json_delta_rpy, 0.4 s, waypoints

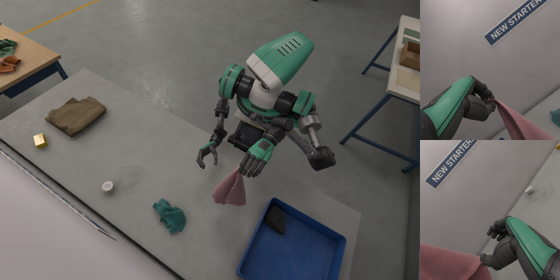R 517 -83 207, 76 65 0, 65 -76 0, 45, tips 15 17 125, 21 76 126, 4 77 126, -13 77 122, -27 79 110. L 599 94 456, 57 -11 -81, -80 15 -58, 0, tips 17 -43 122, 20 -59 125, 4 -56 124, -12 -53 122, -27 -55 109. Base. Camera 987 130 1161, -52 -24 -82, -49 87 5

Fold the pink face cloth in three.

{"right": {"position": {"x": 0.3, "y": 0.3, "z": -0.2}, "thumb": {"thumb_x": -0.1, "thumb_y": 0.3, "thumb_z": 0.0}, "index": {"index_x": 0.0, "index_y": -0.1, "index_z": 0.0}, "middle": {"middle_x": 0.0, "middle_y": -0.1, "middle_z": 0.0}, "ring": {"ring_x": 0.0, "ring_y": -0.2, "ring_z": 0.0}, "little": {"little_x": 0.0, "little_y": 0.4, "little_z": 0.0}}, "left": {"position": {"x": 0.0, "y": -0.1, "z": 0.1}, "thumb": {"thumb_x": 0.4, "thumb_y": -10.2, "thumb_z": -4.1}, "index": {"index_x": 0.1, "index_y": 9.9, "index_z": -2.9}, "middle": {"middle_x": 0.1, "middle_y": 0.7, "middle_z": -0.4}, "ring": {"ring_x": 0.0, "ring_y": 0.1, "ring_z": 0.0}, "little": {"little_x": 0.0, "little_y": 0.1, "little_z": 0.0}}, "base": {"forward": 0.0, "left": -0.1, "turn_left": 0.0}}
